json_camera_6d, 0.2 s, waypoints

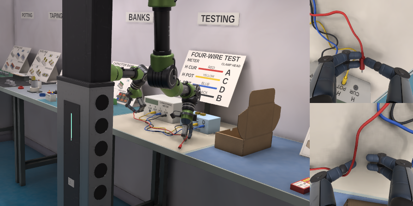R 151 178 1838, -2 96 27, 29 -25 92, 21, tips 0 -19 130, 12 18 131, -12 18 131. L -104 57 2159, 10 99 12, -85 2 53, 5, tips 0 13 126, 12 -8 130, -12 -9 130. Base. Camera 528, 5 -98 -19
{"right": {"position": [0.151, 0.178, 1.838], "rotation": [-0.955, -0.099, 0.278, 0.294, -0.247, 0.923], "gripper": 0.021, "thumb": [0.000, -0.019, 0.130], "index": [0.012, 0.018, 0.131], "middle": [-0.012, 0.018, 0.131]}, "left": {"position": [-0.104, 0.057, 2.159], "rotation": [-0.524, 0.151, -0.838, -0.846, 0.017, 0.533], "gripper": 0.005, "thumb": [0.000, 0.013, 0.126], "index": [0.012, -0.008, 0.130], "middle": [-0.012, -0.009, 0.130]}, "base": [0.000, 0.000, 0.000]}

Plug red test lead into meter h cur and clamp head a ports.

{"right": {"position": [0.151, 0.178, 1.838], "rotation": [-0.956, -0.099, 0.278, 0.294, -0.247, 0.923], "gripper": 0.021, "thumb": [0.000, -0.020, 0.130], "index": [0.012, 0.018, 0.131], "middle": [-0.012, 0.019, 0.131]}, "left": {"position": [-0.088, 0.056, 2.199], "rotation": [-0.739, 0.115, -0.664, -0.671, -0.033, 0.741], "gripper": 0.000, "thumb": [0.000, 0.004, 0.122], "index": [0.012, -0.001, 0.125], "middle": [-0.012, -0.001, 0.125]}, "base": [0.000, 0.000, 0.000]}
